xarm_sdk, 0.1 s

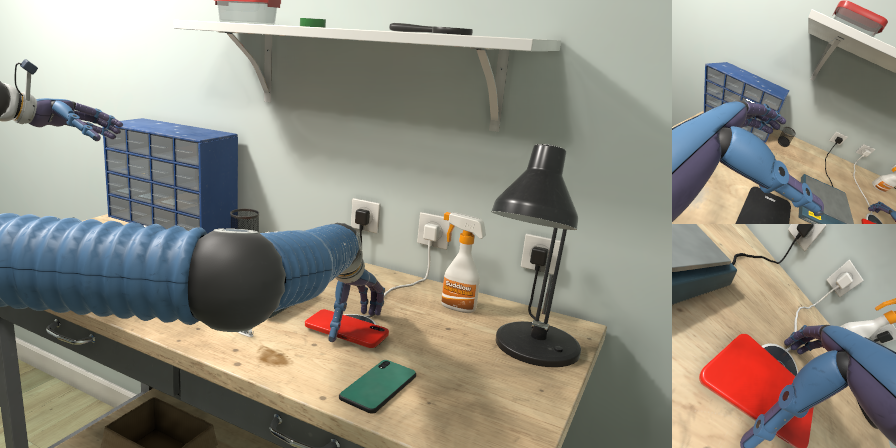R 768 -589 13, 2 0 -100, 100 2 2, 116, tips 15 -37 134, 23 117 138, 5 120 137, -10 119 133. L 618 -34 371, 50 -76 -42, -84 -55 -1, 116, tips 15 27 139, 23 -111 142, 6 -111 142, -11 -111 137. Camera -271 -1146 611, 82 48 -30, 52 -85 5
right.set_servo_cartesian([768.4, -588.9, 13.3, 179.1, -0.1, 91.1])
right.set_gripper_position(850)
right.move_thumb(15.1, -36.7, 133.8)
right.move_index(22.9, 117.0, 138.3)
right.move_middle(5.5, 119.7, 137.3)
right.move_ring(-10.2, 119.0, 133.0)
left.set_servo_cartesian([617.7, -34.1, 370.8, -179.3, -65.4, -57.4])
left.set_gripper_position(850)
left.move_thumb(15.1, 26.8, 138.8)
left.move_index(23.0, -110.9, 142.2)
left.move_middle(6.0, -110.8, 142.1)
left.move_ring(-10.5, -111.5, 137.5)

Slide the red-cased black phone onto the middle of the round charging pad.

right.set_servo_cartesian([768.6, -588.5, 11.0, 179.6, -0.1, 91.2])
right.move_thumb(15.1, -30.2, 137.0)
right.move_index(22.9, 109.6, 142.3)
right.move_middle(6.5, 109.0, 142.4)
right.move_ring(-10.2, 109.8, 137.7)
left.set_servo_cartesian([618.2, -34.2, 370.3, -179.4, -65.3, -57.4])
